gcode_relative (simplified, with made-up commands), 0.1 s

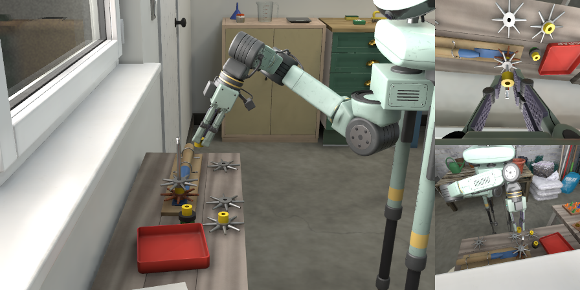R 680 143 198, 44 8 -89, -19 98 0, 23. Base. Camera 521 1411 644, 9 -93 -35, -100 -9 0

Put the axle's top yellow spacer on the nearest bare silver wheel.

G91 G1 X-11.8 Y-1.3 Z-22.0 A0.0 B0.0 C0.0 S17.3
